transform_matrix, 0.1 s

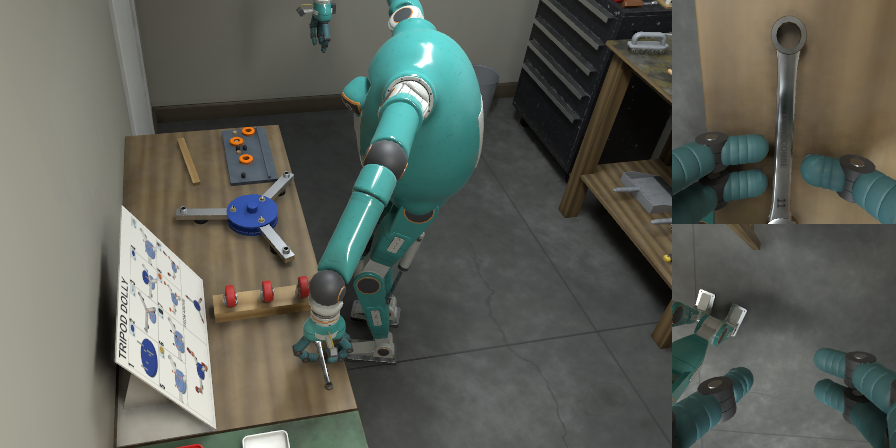R 307 -310 210, 0 0 -100, 47 -88 0, 40, tips 0 -29 145, 12 28 146, -12 28 146. L 133 806 5, 1 -1 -100, 95 33 0, 18, tips 0 18 130, 12 -17 131, -12 -17 131. Base. Camera 46 1694 1187, 6 -75 -66, -99 -13 5
right matrix: 0.883 0.470 0.000 0.307 0.470 -0.883 0.004 -0.310 0.002 -0.003 -1.000 0.210; gripper: 0.040; thumb: 0.000 -0.029 0.145; index: 0.012 0.028 0.146; middle: -0.012 0.028 0.146
left matrix: -0.325 0.946 0.008 0.133 0.946 0.325 -0.013 0.806 -0.015 0.003 -1.000 0.005; gripper: 0.018; thumb: 0.000 0.018 0.130; index: 0.012 -0.017 0.131; middle: -0.012 -0.017 0.131
base: 0.000 0.000 0.000

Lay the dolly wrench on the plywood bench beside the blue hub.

right matrix: 0.883 0.470 0.001 0.307 0.470 -0.883 0.004 -0.310 0.002 -0.003 -1.000 0.210; gripper: 0.039; index: 0.012 0.027 0.146
left matrix: -0.326 0.945 0.008 0.133 0.945 0.326 -0.013 0.806 -0.015 0.004 -1.000 0.000
